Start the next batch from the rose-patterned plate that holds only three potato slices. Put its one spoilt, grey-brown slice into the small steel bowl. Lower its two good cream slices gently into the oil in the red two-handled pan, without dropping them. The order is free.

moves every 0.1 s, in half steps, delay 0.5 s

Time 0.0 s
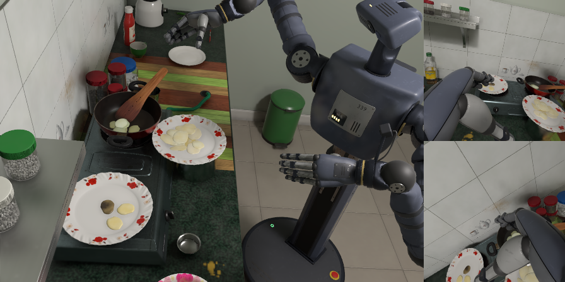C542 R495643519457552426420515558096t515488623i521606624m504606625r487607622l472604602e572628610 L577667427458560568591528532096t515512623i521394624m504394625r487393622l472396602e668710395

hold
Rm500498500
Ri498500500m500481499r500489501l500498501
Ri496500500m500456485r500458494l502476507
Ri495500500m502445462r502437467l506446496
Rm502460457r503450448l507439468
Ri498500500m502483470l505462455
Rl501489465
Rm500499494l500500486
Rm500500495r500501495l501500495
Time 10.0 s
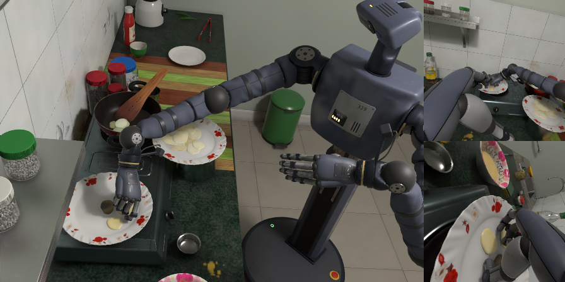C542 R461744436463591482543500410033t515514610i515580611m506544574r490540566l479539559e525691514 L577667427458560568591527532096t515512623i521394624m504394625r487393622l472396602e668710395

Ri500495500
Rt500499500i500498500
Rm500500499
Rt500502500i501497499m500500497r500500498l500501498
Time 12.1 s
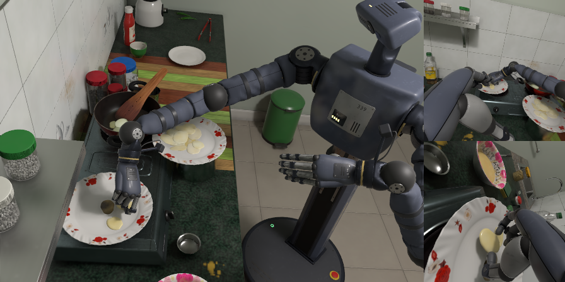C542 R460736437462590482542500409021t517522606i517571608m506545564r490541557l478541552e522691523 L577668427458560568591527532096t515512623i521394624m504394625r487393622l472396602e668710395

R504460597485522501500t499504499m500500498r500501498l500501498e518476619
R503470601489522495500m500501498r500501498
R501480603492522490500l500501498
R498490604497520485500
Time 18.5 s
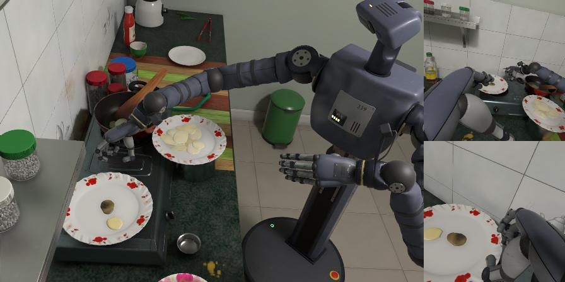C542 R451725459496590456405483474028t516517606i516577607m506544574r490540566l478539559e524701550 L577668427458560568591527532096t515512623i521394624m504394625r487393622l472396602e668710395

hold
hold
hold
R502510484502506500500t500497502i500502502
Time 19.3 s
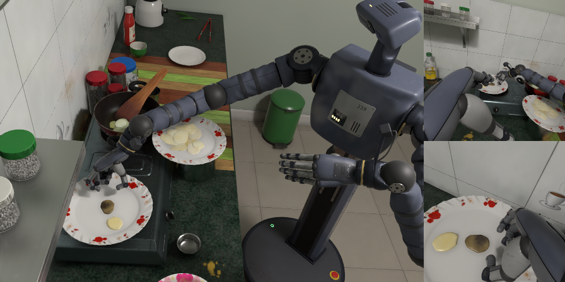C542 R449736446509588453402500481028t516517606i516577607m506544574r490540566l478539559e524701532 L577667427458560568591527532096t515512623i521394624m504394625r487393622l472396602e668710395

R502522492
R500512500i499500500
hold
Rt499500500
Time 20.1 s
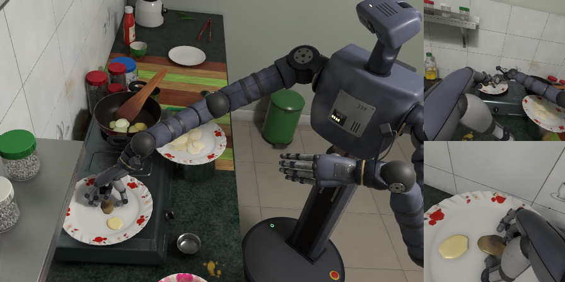C542 R449744438505588454401500490032t516514608i516579609m506544574r490540566l478539559e527702521 L577667427458560568591528532096t515512623i521394624m504394625r487393622l472396602e668710395

Rt500505500i500495500
Ri500495500
Ri500495500
Rt500499500i500499500
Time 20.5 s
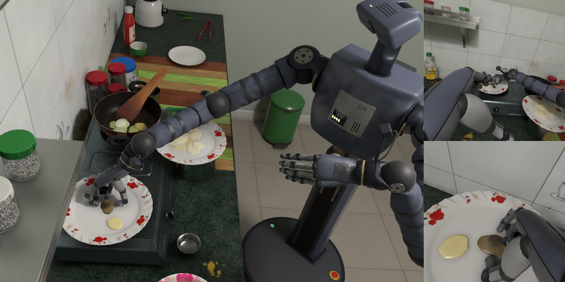C542 R449745438505589454401500490028t516517607i516576608m506544574r490540566l478539559e527702522 L577667427458560568591527532096t515512623i521394624m504394625r487393622l472396602e668710395

Rt500500499i500498499m500500499
Rt500502499i501497499m500500497r500500497l501500497
hold
Rt500504499i501495499m500500497r500500497
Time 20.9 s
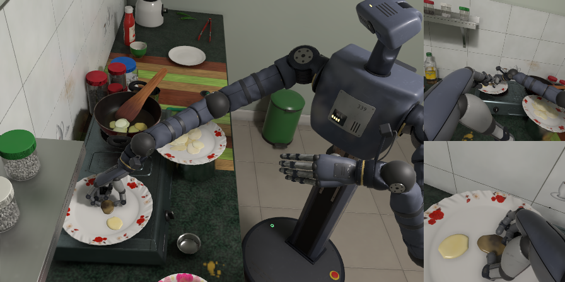C542 R449745438505589454401500490022t516521607i517571608m506544574r490540566l478539559e527702522 L577667427458560568591527532096t515512623i521394624m504394625r487393622l472396602e668710395

Rt500503499i500496499m500500497r500500497l500500498
Rt500502499i500497499m500500497l500500498
R500496500r500501498l500501498
R502482500
R509462498499500504500
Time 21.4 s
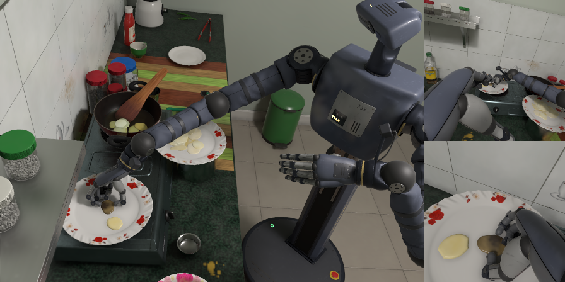C542 R449745438505589454401500490021t517521607i517571607m506544571r490540563l479539557e527702522 L577667427458560568591527532096t515512623i521394624m504394625r487393622l472396602e668710395

R532450495493496511500
R559446493490492518500e500526570
R582452492486490524500
R595462489485486527500
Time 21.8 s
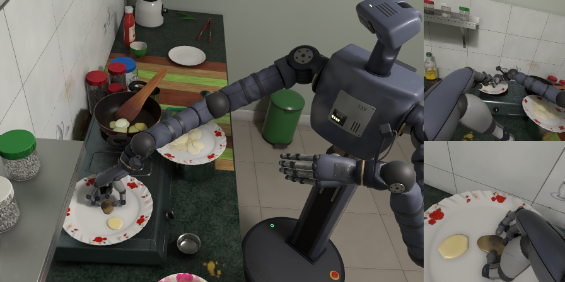C542 R449744438505589454401500490021t517522606i517571607m506544568r491541560l479540555e527702522 L577668427458560568591527532096t515512623i521394624m504394625r487393622l472396602e668710395

R602480485492484525500t500502499i501496499m500500499
R603496481503484521500i501495499m500500498r499501499l500500499
R601514478517482516500t500503499r499501498
R598526477524482512500i501494498m500501497l500501498e506508493
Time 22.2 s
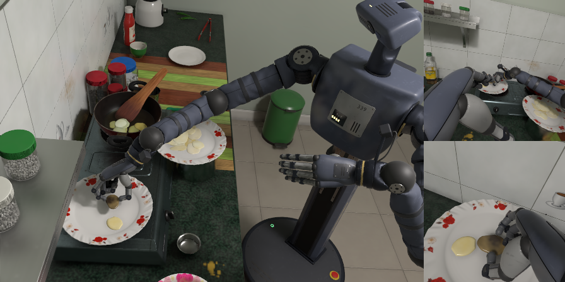C542 R455735437499587450401492488020t517522606i517571607m506544568r491541560l479540554e526705530 L577668427458560568591527532096t515512623i521394624m504394625r487393622l472396602e668710395

R589536480531484509500r500501498
R580540484534486506500m500501498r500501498l500501498
R573542484534488504500i500495499
R572542484534488504500i500495498
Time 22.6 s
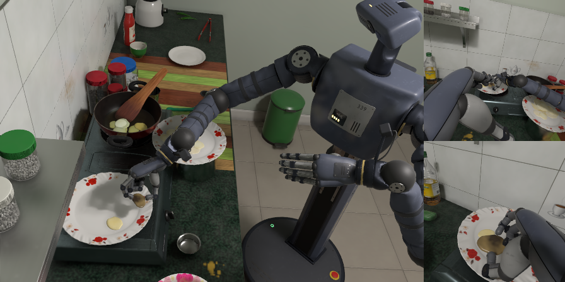C542 R478730433488584447407472476020t517522607i517571608m506544567r490541560l479540554e531713541 L577667427458560568591527532096t515512623i521394624m504394625r487393622l472396602e668710395

R568542483534488504500
R563540484532488503500t499501499i500497499m500499501l501499501
R550534487526490502500m500499502r500500502l501499502
R537522492518494502500m500499503r500499503
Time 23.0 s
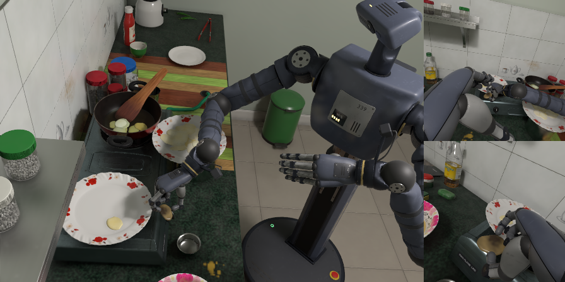C542 R497738430487593466412473460021t517522607i517570608m506545564r490542557l478542552e532715535 L577667427458560568591527532096t515512623i521394624m504394625r487393622l472396602e668710395

R519512496510496500500l500499502e501496486
Re497494495
hold
hold
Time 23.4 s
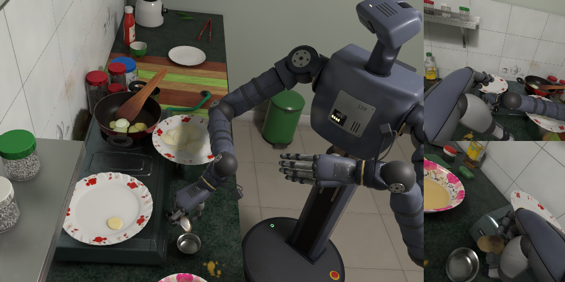C542 R511748427487598488417482447020t517522607i517570608m506545564r490542557l478541552e534716526 L577668427458560568591527532096t515512623i521394624m504394625r487393622l472396602e668710395

R500508498506498501500
R500520498514496501500
R499528496518494502500
R499530496520492503500
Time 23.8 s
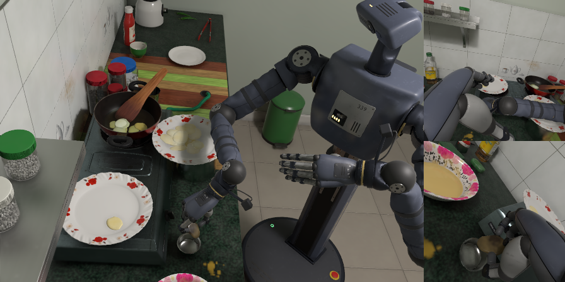C542 R514750427487599494418485444020t517522607i517570608m506544567r490541560l478540554e535715524 L577667427458560568591527532096t515512623i521394624m504394625r487393622l472396602e668710395

R499532496522492501500
R499532496522494503500
R499536496518494502500
R500542498514496501500
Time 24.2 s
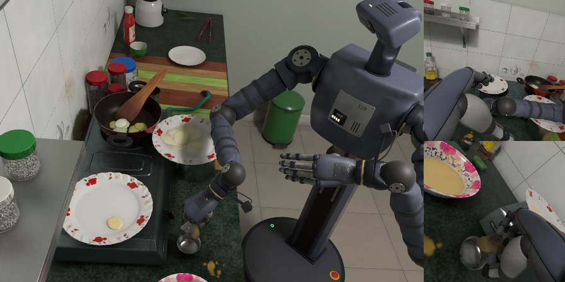C542 R514753427486599500420489442020t517522607i517570608m506544567r490541560l478540554e535715521 L577667427458560568591527532096t515512623i521394624m504394625r487393622l472396602e668710395

R500538500
R500530500
R502516500
R502506500
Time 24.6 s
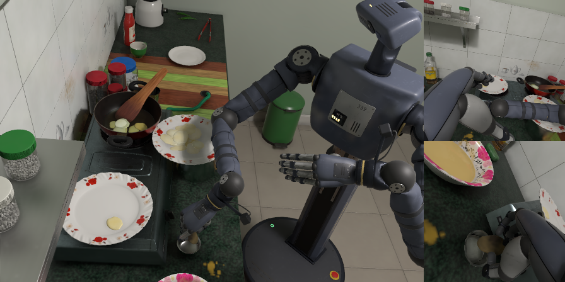C542 R514760426484598515423497436020t517522607i517570608m506544567r490541560l478540554e537714516 L577668427458560568591527532096t515512623i521394624m504394625r487393622l472396602e668710395

hold
hold
R500498500500498500500m500500501
R500496500t500501500i500499500
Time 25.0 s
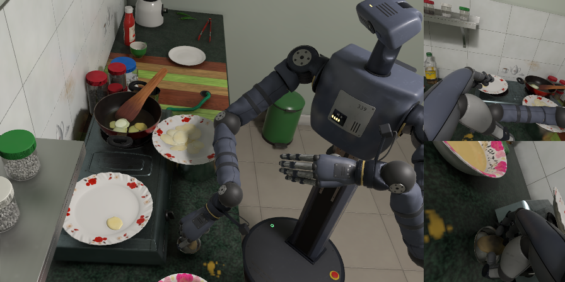C542 R514767426484597519424500435020t517522607i517570608m506544567r490541560l478540554e539716514 L577668427458560568591527532096t515512623i521394624m504394625r487393622l472396602e668710395

Rt500499500i500501500m500500499
R500496500t500497500i500502500m500500499
R500496500t498496500i499504500
R500492500t499493502i499508501m500500503r500500502l500500502
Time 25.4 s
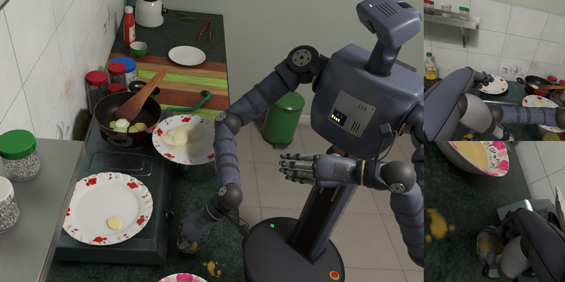C542 R514767426483597519424500435020t517522607i517570608m506544567r490541560l478540554e539716514 L577668427458560568591527532096t515512623i521394624m504394625r487393622l472396602e668710395

R500478502494502501500t499495502m500500505r500499504l500500503
R497460503488504499500t500497501m500500506r500499505e483490519
R495438505480504497500r500499503
R488422506472504498500m500500503r500500502l501500502
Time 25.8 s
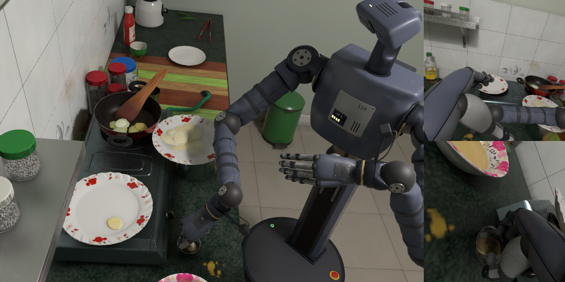C542 R514767426483597519424500435024t516519607i517573608m506544567r490541560l478540554e539716514 L577668427458560568591527532096t515512623i521394624m504394625r487393622l472396602e668710395

R476424507468504497500
R463432508466506496500r500500501
R451440509464506496500l500499501
R442448509464506496500
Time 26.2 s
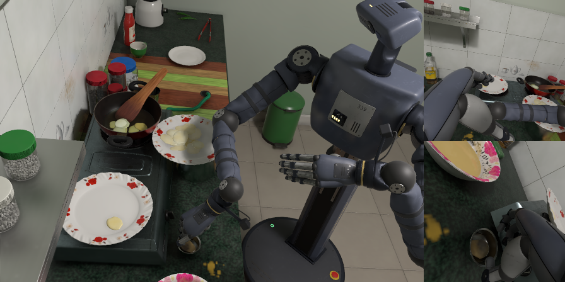C542 R513758426484598511423494436032t515514608i516579609m506544573r490540565l478540557e536714518 L577668427458560568591527532096t515512623i521394624m504394625r487393622l472396602e668710395

R438452510464506498500e485490548
R438454510464506498500
R434456511464506494500
R426460510467508492500
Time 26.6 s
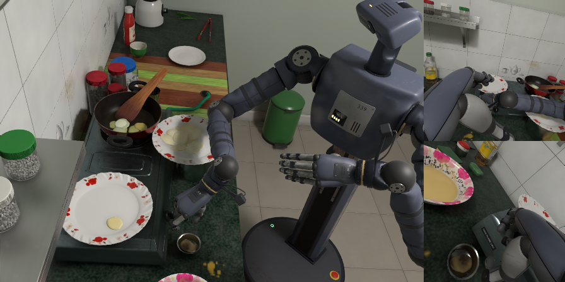C542 R506743427486598486420481443032t515514608i516579609m506544574r490540566l479540559e532713528 L577667427458560568591527532096t515512623i521394624m504394625r487393622l472396602e668710395

R412468508472508487500
R402482508478508481500
R400498508489508475500
R404516507500506471500
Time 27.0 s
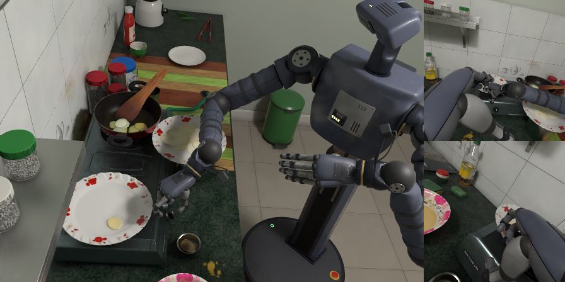C542 R493733428488592462417470453032t515514608i516579609m506544574r490540566l478539559e529711537 L577667427458560568591527532096t515512623i521394624m504394625r487393622l472396602e668710395

R415526503507504471500
R428532502512504474500
R449528500513502478500
R465522500509502486500
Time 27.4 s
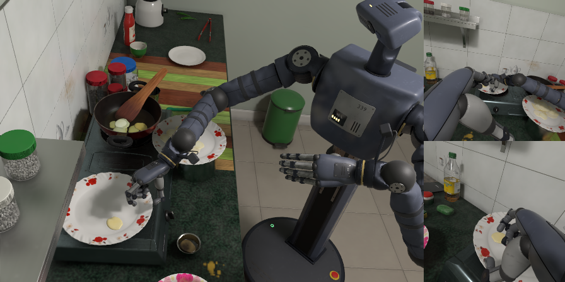C542 R473729429498586448411475463032t515514608i516579609m506544574r490540566l478539559e527707537 L577667427458560568591527532096t515512623i521394624m504394625r487393622l472396602e668710395

R483512502506500493500
hold
hold
hold
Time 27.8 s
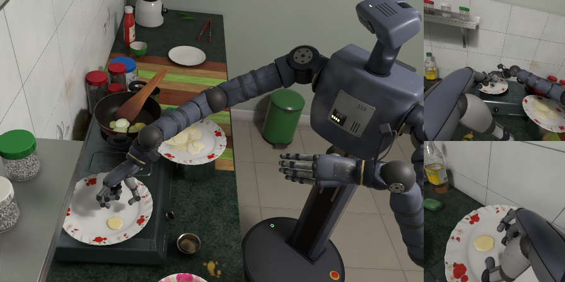C542 R457735430514588454407496464032t515514608i516579609m506544574r490540566l478539559e525699524 L577668427458560568591527532096t515512623i521394624m504394625r487393622l472396602e668710395

R504510484502502500500
R507520469
R509528461
R508530467
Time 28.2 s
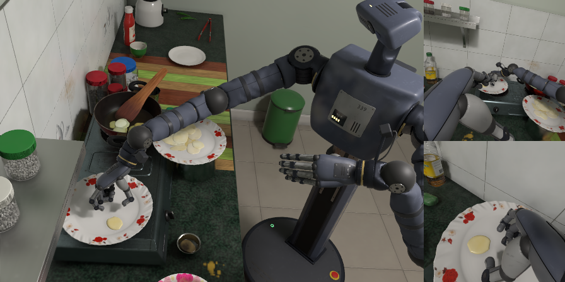C542 R455736431517588456407499464032t515514608i516579609m506544574r490540566l478539559e525697520 L577667427458560568591527532096t515512623i521394624m504394625r487393622l472396602e668710395

R505528479
R502524492
hold
R500504500
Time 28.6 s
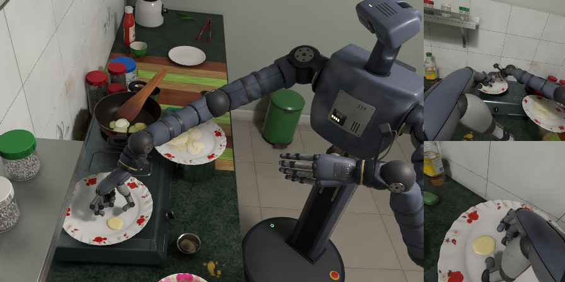C542 R456740425516589456407500464032t515514608i516579609m506544574r490540566l478539559e527696513 L577668427458560568591527532096t515512623i521394624m504394625r487393622l472396602e668710395

R500502500
hold
Rt500504498i500496498
Rt501505498
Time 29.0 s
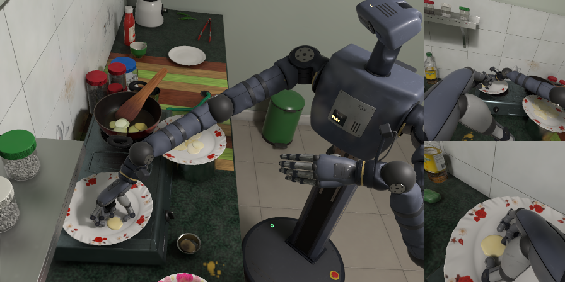C542 R457745423516588456406500465032t516514608i516579609m506544574r490540566l478539559e529696509 L577667427458560568591527532096t515512623i521394624m504394625r487393622l472396602e668710395

Ri501496499
Rt501505500i501495500
Rt500504500
Rt500501500i499500500
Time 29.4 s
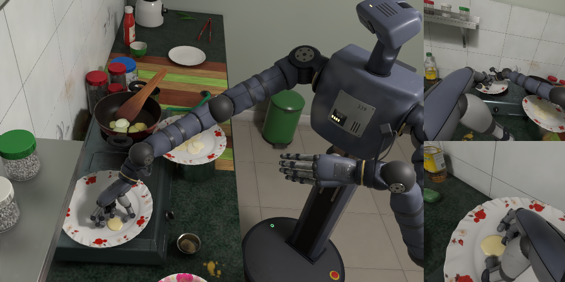C542 R457745423516589456406500465031t516515608i516578609m506544574r490540566l478539559e529696509 L577667427458560568591527532096t515512623i521394624m504394625r487393622l472396602e668710395

Ri500498499m500500499
Rt500503499i501496499m500500497r500500497l501501498
hold
Rt500504499m500500497r500500497l501500497
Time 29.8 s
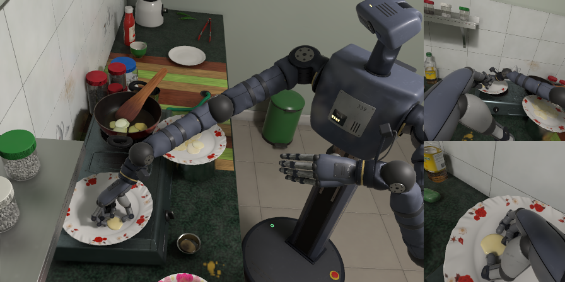C542 R457745423516589456406500465024t517520607i517573608m506544574r490540566l478539559e529696509 L577667427458560568591527532096t515512623i521394624m504394625r487393622l472396602e668710395

Ri500495499m500500497r500500497l500500498
Rt500505499i500494499m500500497l500500498
Rm500500497r500500497l500501498
R500496500t500503499i501497499m500500497r500500497l500501498
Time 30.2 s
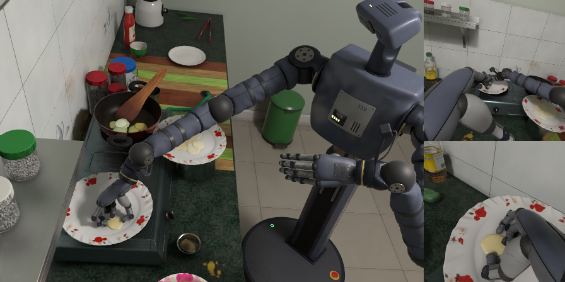C542 R457745423516589456406500465024t517520606i517573608m506544572r490540564l479540558e529696509 L577667427458560568591527532096t515512623i521394624m504394625r487393622l472396602e668710395

R500480500r500501498
R500460502i500497499r500502500
R501440515499500506500i500497499m500500501l500500501
R503428531495500511500e474508578
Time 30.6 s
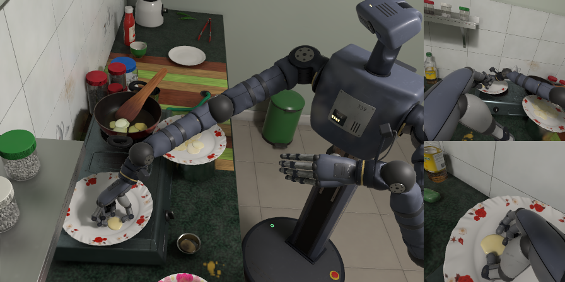C542 R457745423516589456406500465023t517520607i517572608m506544568r490540561l479540555e529696509 L577667427458560568591527532096t515512623i521394624m504394625r487393622l472396602e668710395

R503434556491500521500
R505444575489498528500
R506448588488498532500t500503499i501496498l501500499
R507446594488498534500t500504499i501495498m500500499r500500499
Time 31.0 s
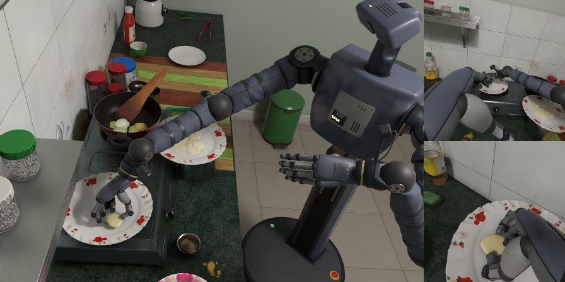C542 R457737423514589456406498465023t517520606i517573608m506544566r490542559l478541554e527696513 L577668427458560568591527532096t515512623i521394624m504394625r487393622l472396602e668710395

R508452598491496531500m500501498r500500498l500500498
R507460602496494526500m500500497r499501498l500501498
R506470608502492519500t500505499m500500497r499501498
R503480612507490512500m500501498r500501498l500501499
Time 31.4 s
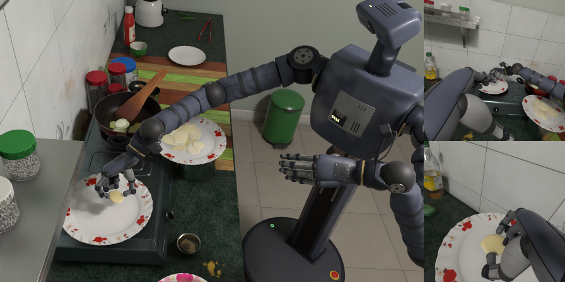C542 R457724438497587450409477465023t517521606i517573608m506544567r490542560l478541554e523700538 L577667427458560568591527532096t515512623i521394624m504394625r487393622l472396602e668710395

R501488611513490507500
R501496611516490504500
R501502611519490498500
R501506611522490495500
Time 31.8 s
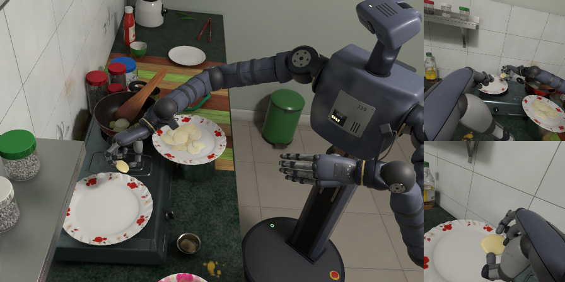C542 R458715460482583447417459463023t517521607i517573607m506544564r490543557l478541552e525698564 L577667427458560568591527532096t515512623i521394624m504394625r487393622l472396602e668710395

R501508609524490493500
R499510609524490493500
R500512607525490491500
R501516603527490492500
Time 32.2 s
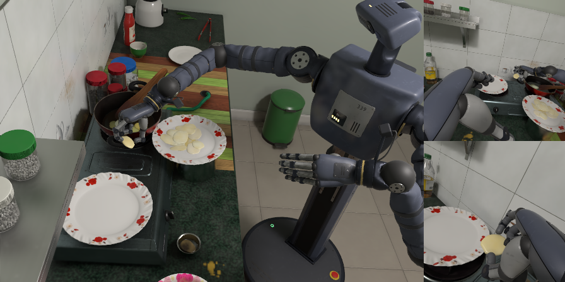C542 R459714484483588456421461453023t517521607i517573607m506545563r490543556l478542551e530683585 L577667427458560568591527532096t515512623i521394624m504394625r487393622l472396602e668710395

R502528581527488492500t500504499i500495499
R501544549527488492500t500503499i500497499m500499500
R497556520527490492500t500502499i500497500m500499502r500499501l501499501
R497560503524490493500m500499503r500499502l501499502
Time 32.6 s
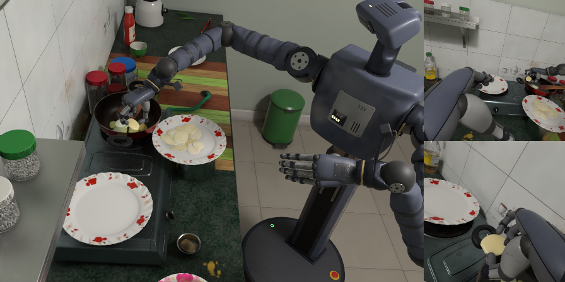C542 R459717508490595471423474442023t517521607i517573607m506545563r490543556l478542551e535669596 L577667427458560568591527532096t515512623i521394624m504394625r487393622l472396602e668710395

R499558496519492496500r500499503
R501554496513496497500m500500502l500499502
R502544500507498497500
R500534500
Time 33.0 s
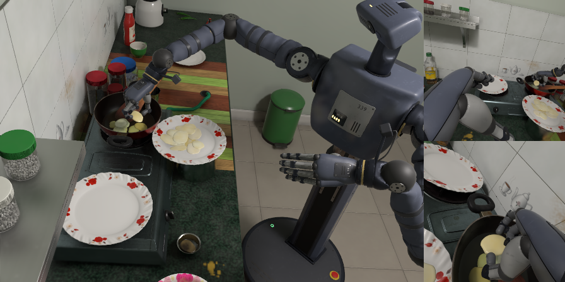C542 R460726521497599489427491432023t517521607i517573608m506545564r490543557l478542552e536668596 L577667427458560568591528532096t515512623i521394624m504394625r487393622l472396602e668710395

R500520500502500500500
hold
hold
hold
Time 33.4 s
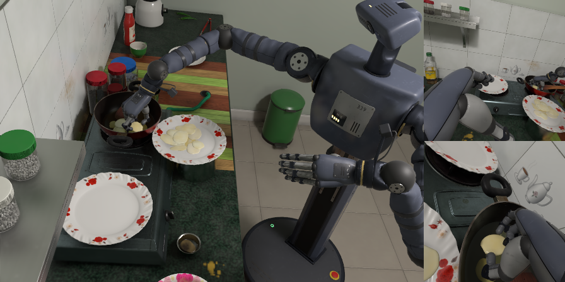C542 R460737521501600499430500429023t517521607i516573608m506544567r490542559l478540554e533675592 L577668427458560568591527532096t515512623i521394624m504394625r487393622l472396602e668710395

Rm500500501r500500501
R500498500t500501500i500499500
R500496500t500499500i500501500m500500499r500500499
Rt500498500i500502500m500500499r500500499
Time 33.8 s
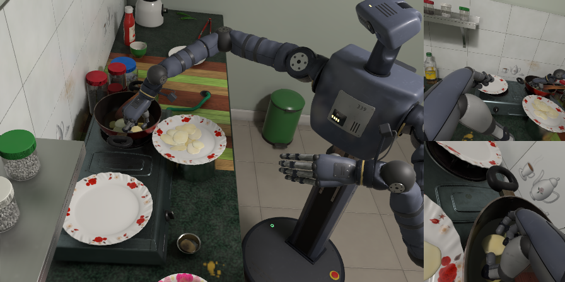C542 R460740521500600500430500429023t517521607i516573608m506544567r490542560l478540554e533677592 L577668427458560568591527532096t515512623i521394624m504394625r487393622l472396602e668710395

R500496500t499496500i499504500
R500494500t499495501i499506500m500499503r500500502l500500502
R500478500500500502500i499504500m500499505l501499503
R500458500497500503500i500502500m500500506
R502432500496500507500r500500502l501499503
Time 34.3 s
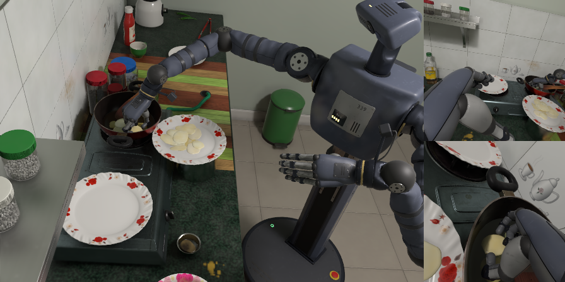C542 R460739521500600500430501429024t517520607i516574608m506544567r490542559l478540554e533676592 L577668427458560568591527532096t515512623i521394624m504394625r487393622l472396602e668710395

R504414501494500509500l500500502
R513406499491500510500m500500501r500500502
R523408497491500514500r499500502l500500501
R536414494487500522500m500500501
